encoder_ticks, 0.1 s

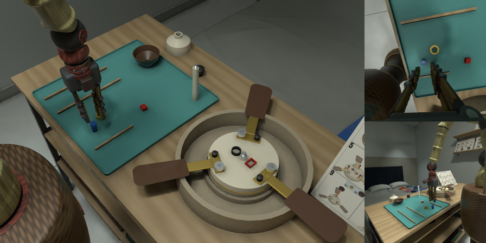R joints -32 4 46 110 -2 19 127, 367 212 88, 1 -1 -100, 100 -5 1, 31. Torso joints 254. Base. Camera 135 -542 868, 40 54 -74, 79 -61 -1
1679,2091,2569,3304,2024,2270,3498,31,254,0,0,2048

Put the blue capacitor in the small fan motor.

1657,2110,2578,3292,2046,2255,3488,31,254,0,0,2048
